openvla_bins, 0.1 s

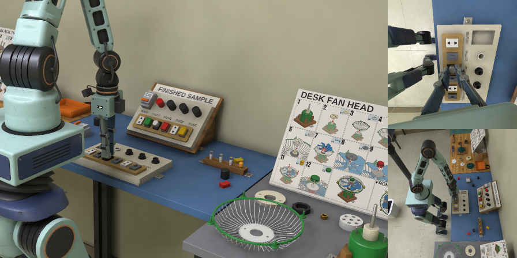R -262 63 1627, -5 93 36, 31 -33 89, 18. Base. Camera 704, 5 -93 -35

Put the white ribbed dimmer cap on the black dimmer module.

128 125 127 128 128 128 0 128 128 128
